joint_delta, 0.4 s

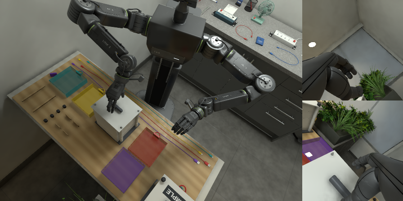R joints 126 41 -122 124 65 -70 99, 509 -141 257, 9 1 -100, 98 -18 8, 81, tips 13 -10 103, 20 89 104, 5 90 106, -9 34 55, -18 32 51. L joints 85 69 -103 126 -46 -35 125, 546 147 281, 75 -44 -50, -43 25 -86, 26, tips 13 -20 104, 17 -59 105, 3 -58 105, -10 -59 102, -23 -61 92. Torso joints 799. Base. Camera 890 41 1010, -52 -4 -85, -30 94 14

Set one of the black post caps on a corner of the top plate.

R520582469510494550398473t500519502i500482501m500484500r500500500l500500499 L499499500500499499500501t500500500l500500500 T501 B500500500
